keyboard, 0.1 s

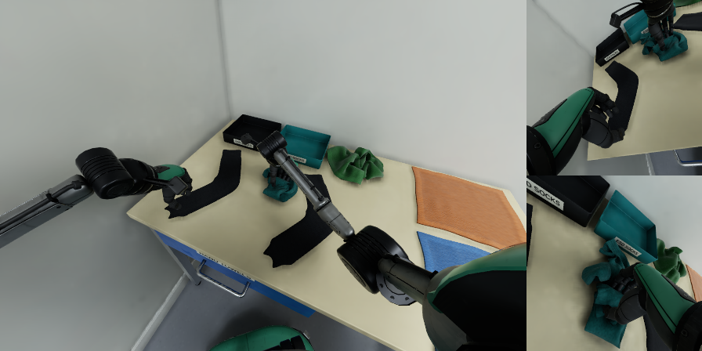R 66 503 481, -6 99 -11, 57 12 81, 37, tips 15 21 124, 21 72 125, 4 73 125, -12 73 122, -27 75 109. L -206 405 313, -1 100 2, -18 2 -98, 30, tips 15 -24 124, 21 -70 125, 4 -69 125, -12 -70 121, -28 -72 109. Base. Head -15 40. Camera 1331, 2 71 71, 100 -2 0

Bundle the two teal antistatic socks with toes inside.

R> x7 thumb 0 1 0 index 0 -1 0 middle 0 -1 0 ring 0 -1 0 little 0 -1 0 L> x1
